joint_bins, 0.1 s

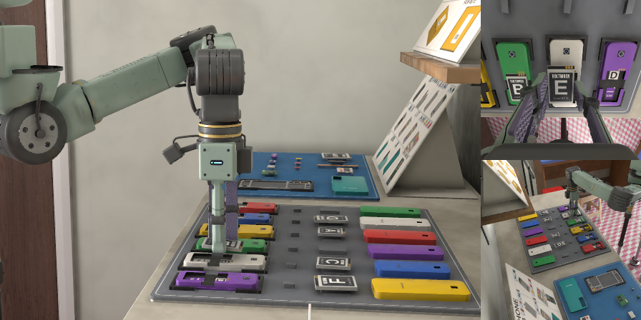R joints -37 109 81 125 -110 -86 -82, 559 -185 52, 1 0 -100, -13 -99 0, 37. Torso joints 588. Base. Camera 551 -1239 369, 3 98 -19, 100 -3 1

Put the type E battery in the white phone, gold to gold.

129 128 127 130 128 128 125 73 128 128 128 128
